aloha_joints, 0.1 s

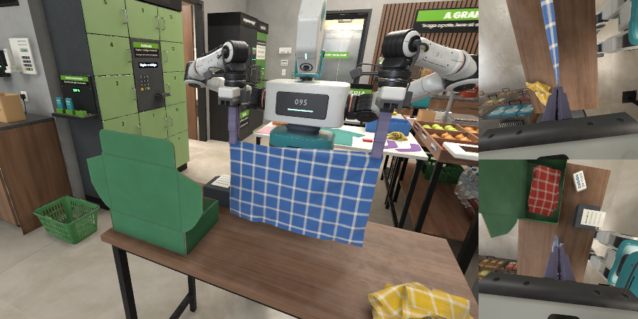R joints 113 30 -88 87 109 -103 -31, 470 -136 315, 1 0 -100, -100 -2 -1, 3. L joints 133 48 -111 94 115 -97 134, 461 271 337, 7 0 -100, -100 -2 -7, 2. Torso joints 403. Base. Camera 1186 205 558, -85 -38 -36, -42 91 2
[2.314, 0.842, -1.931, 1.644, 2.013, -1.698, 2.336, 0.02, 1.972, 0.520, -1.544, 1.522, 1.908, -1.804, -0.543, 0.02, 0.403, 0.000, 0.000, 0.000]

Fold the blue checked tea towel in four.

[2.331, 0.892, -1.927, 1.737, 2.028, -1.720, 2.393, 0.03, 1.969, 0.557, -1.530, 1.637, 1.928, -1.796, -0.459, 0.00, 0.403, 0.000, 0.000, 0.000]
